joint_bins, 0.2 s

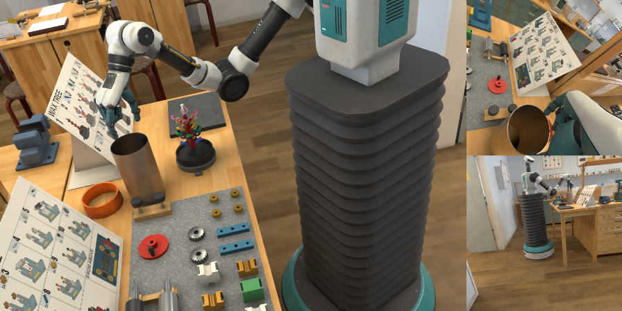R joints 39 13 102 29 -105 -13, 556 -248 1081, -1 1 -100, 90 43 0, 45, tips 16 6 125, 15 88 125, 6 43 74, -10 40 66, -21 39 59. Torso joints 413. Base. Camera 746 743 1657, -34 -72 -60, -83 53 -16

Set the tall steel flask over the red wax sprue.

130 119 118 112 135 130 118 128 128 128 128 128 128 128 128 128 128 128 128 128 128 128 128 128 128 128
